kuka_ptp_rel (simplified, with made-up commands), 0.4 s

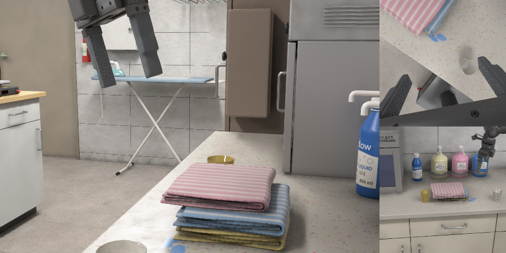R joints 100 32 88 103 -48 74 -145, 456 -341 249, 6 -26 -96, -60 -78 17, 108. Camera -72 -561 278, 95 25 -17, 25 -97 1

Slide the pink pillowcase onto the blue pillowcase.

PTP_REL {A1 -12.05, A2 -1.14, A3 -11.07, A4 0.12, A5 -5.83, A6 -8.67, A7 20.51}
GRIP(49.6)
